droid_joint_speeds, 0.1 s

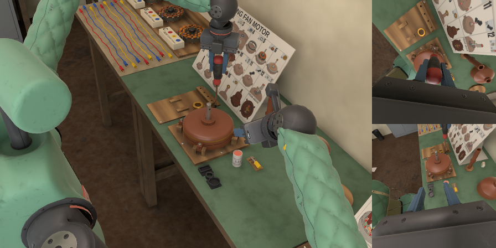R joints 108 61 -89 128 -53 51 -27, 576 -96 244, 2 77 -64, 100 -2 0, 46. L joints 134 46 -121 113 118 -83 103, 679 218 216, -1 2 -100, 73 -68 -2, 29. Torso joints 444. Camera 59 -757 963, 35 68 -65, 89 -46 -1

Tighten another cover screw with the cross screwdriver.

[0.00, 0.00, 0.00, 0.00, 0.00, 0.00, 0.00, 0.58, -0.04, -0.01, -0.04, 0.02, -0.02, 0.03, 0.31, 1.00, 0.001]
